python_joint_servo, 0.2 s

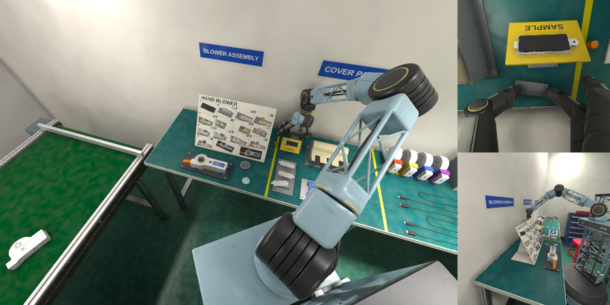R joints 65 64 41 85 131 -49 125, 652 -480 850, 1 1 -100, 68 74 2, 45, tips 0 -37 175, 30 98 175, 0 32 177, -30 106 172. Torso joints 570. Camera 12 177 1716, 59 -21 -78, -33 -94 0
arm.servo_j([1.130, 1.114, 0.712, 1.489, 2.287, -0.864, 2.186])
arm.gripper.move(0.045)
arm.move_thumb(0.000, -0.037, 0.175)
arm.move_index(0.030, 0.098, 0.175)
arm.move_middle(0.000, 0.032, 0.177)
arm.move_ring(-0.030, 0.106, 0.172)
torso.move(0.570)

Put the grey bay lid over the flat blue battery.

arm.servo_j([1.132, 1.111, 0.713, 1.492, 2.288, -0.864, 2.185])
arm.gripper.move(0.031)
arm.move_thumb(0.000, -0.031, 0.174)
arm.move_index(0.030, 0.095, 0.176)
arm.move_middle(0.000, 0.023, 0.175)
